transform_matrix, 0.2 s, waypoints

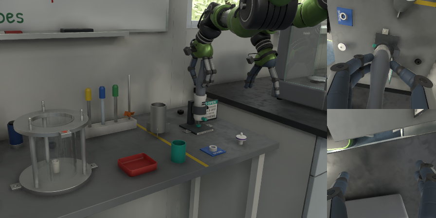R 600 -221 145, 0 0 -100, 100 0 0, 126, tips 0 -75 146, 12 74 147, -12 74 147. L 654 32 182, -6 -1 -100, 99 15 -6, 29, tips 0 24 146, 12 -23 147, -12 -23 147. Base. Camera -256 707 436, 83 -48 -31, -49 -87 3
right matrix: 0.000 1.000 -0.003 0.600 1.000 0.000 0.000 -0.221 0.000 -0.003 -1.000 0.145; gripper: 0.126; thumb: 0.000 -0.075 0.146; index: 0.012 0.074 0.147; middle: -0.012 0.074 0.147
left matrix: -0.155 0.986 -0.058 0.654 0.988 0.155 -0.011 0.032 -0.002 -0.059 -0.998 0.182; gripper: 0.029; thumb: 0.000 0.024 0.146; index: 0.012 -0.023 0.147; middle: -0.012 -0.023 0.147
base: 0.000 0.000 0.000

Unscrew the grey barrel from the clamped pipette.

left gripper: 0.012; thumb: 0.000 -0.001 0.134; index: 0.012 -0.005 0.140; middle: -0.012 -0.003 0.139
